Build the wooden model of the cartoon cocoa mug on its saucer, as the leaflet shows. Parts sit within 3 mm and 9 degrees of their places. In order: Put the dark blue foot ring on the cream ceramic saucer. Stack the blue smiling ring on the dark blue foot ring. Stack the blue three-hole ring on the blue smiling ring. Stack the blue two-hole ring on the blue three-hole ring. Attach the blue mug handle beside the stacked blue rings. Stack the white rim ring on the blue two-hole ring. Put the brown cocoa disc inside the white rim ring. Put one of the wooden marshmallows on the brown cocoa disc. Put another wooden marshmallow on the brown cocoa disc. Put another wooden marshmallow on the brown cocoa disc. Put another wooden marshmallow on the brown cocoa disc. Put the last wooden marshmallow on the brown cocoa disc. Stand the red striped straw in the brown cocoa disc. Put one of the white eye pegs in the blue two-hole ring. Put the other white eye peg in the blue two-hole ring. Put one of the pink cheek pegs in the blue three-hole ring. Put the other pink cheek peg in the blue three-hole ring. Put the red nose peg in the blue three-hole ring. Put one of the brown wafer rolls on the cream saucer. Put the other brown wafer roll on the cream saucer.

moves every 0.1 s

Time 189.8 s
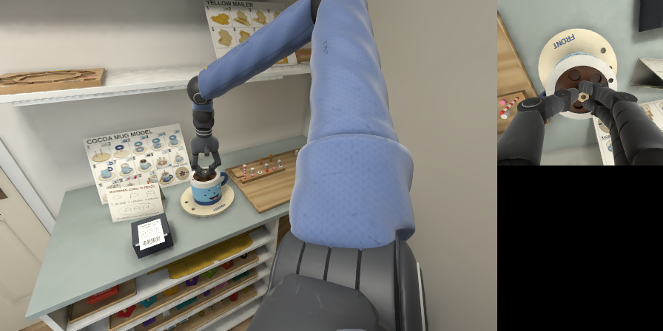C532 R456630442491599505403493476000t500487675i515507677m485514678e551486399 E440532

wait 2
R500498498
hold
Rt500512495i500494497m500486494
Rt500504498i500498499m500495498
Rt500499500i500501500m500501500
Rt500498500i500502500m500502500
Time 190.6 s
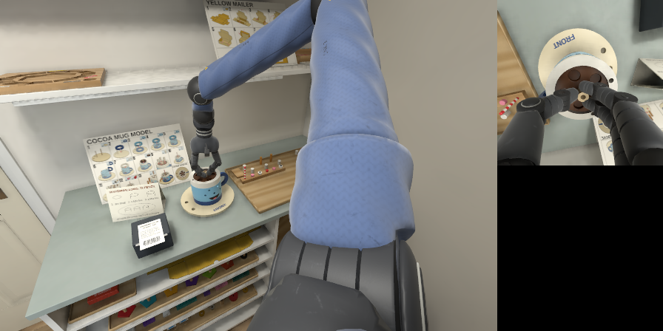C532 R456630442491599505403493476003t500486676i515508677m485515678e551486399 E440532

Rt500497500i500503500m500503500
Rt500496500i500505500m500503500
Rt500493500i500513501m500505499
Rt500495500i500514501
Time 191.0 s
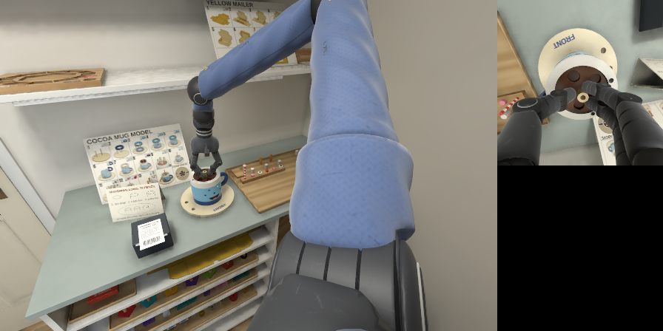C532 R456630442491599505403493476015t500480676i515515677m485520678e551486399 E440532

Rt500497501i500513501m500504499
Ri500504501m500501500
R500497499i500499501m500499501
R500492498i500497500
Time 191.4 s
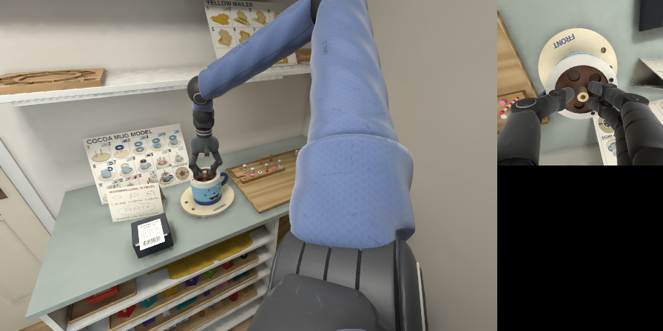C532 R456630442491599505403493476022t500478677i515523678m485522678e551486399 E440532

R501486498
R501484498m500499500
R501485498
R500490499
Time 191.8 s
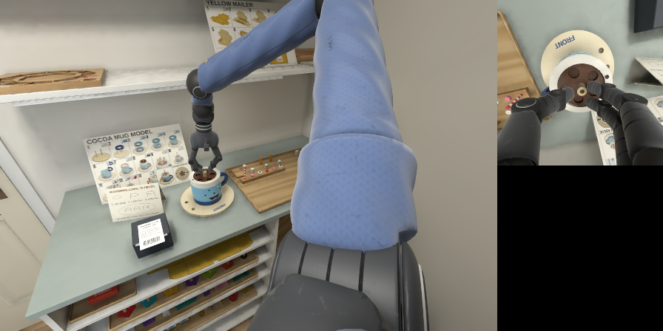C532 R456624442491599505403493476020t500478677i515521678m485521679e553484397 E440532

hold
hold
hold
R506497506502500502500t500497500i500503500m500503499e506503500
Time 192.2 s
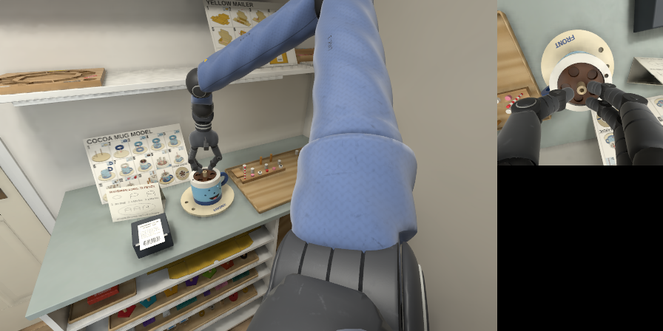C532 R456624442491599506403493476020t500478677i515521678m485521678e553484397 E440532

R513497515503500503500
R521497527505500504500i500502500
R528500538508500506500m500501500
R532504545510499507500e538522502
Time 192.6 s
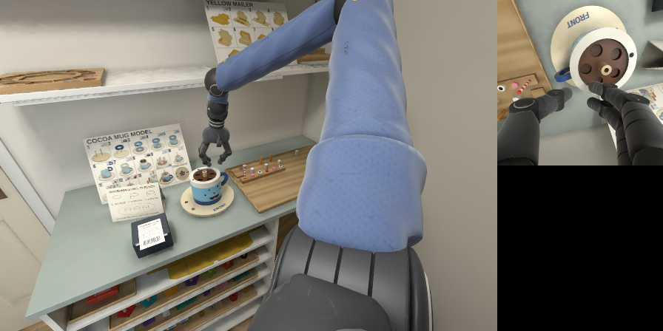C532 R464623454485598513404488475025t500475677i515523678m485523678e564487396 E440532

R533507548510499507500e535522501
R533509548511500507500
R533512548511500506500
R532516547511499506500e528529503
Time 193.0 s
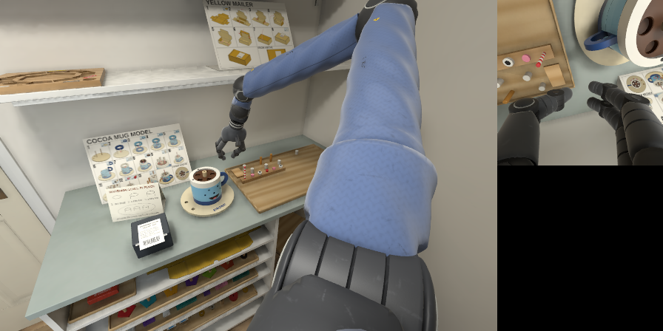C532 R478628479473592527406481471025t500475677i515523678m485523678e579497396 E440532

R532519547511499507500e525530504
R531524545510500507500e523533505
R530529542510500506500e518536508
R525534535509500505500e512537510
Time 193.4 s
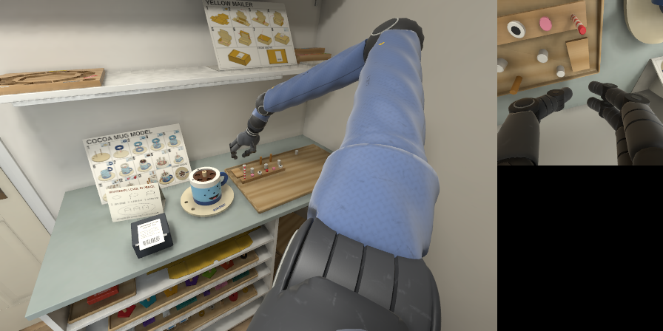C532 R491640499465585539408476468025t500475677i515523678m485523678e588509398 E440532

R518534526507500504500
R511529515
R505520506503501501500
R501509500
